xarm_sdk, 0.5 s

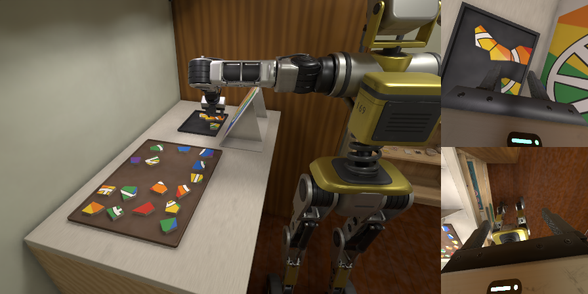R 321 -118 1258, 0 0 -100, 0 -100 0, 110. L 433 509 918, 49 -5 -87, -11 -99 0, 57. Base. Camera -667 423 1441, 84 5 -54, 5 -100 0
right.set_servo_cartesian([320.9, -117.8, 1257.6, -179.9, 0.1, -0.1])
right.set_gripper_position(850)
left.set_servo_cartesian([432.9, 508.5, 918.2, -179.9, -29.5, -6.5])
left.set_gripper_position(440)
base.move(0.0, 0.0, 0.0)

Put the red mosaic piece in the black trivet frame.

right.set_servo_cartesian([320.6, -117.8, 1257.7, -179.9, 0.1, -0.1])
left.set_servo_cartesian([293.6, 551.4, 919.7, -179.9, -23.2, 13.9])
left.set_gripper_position(479)
base.move(-0.1, 0.0, 0.0)
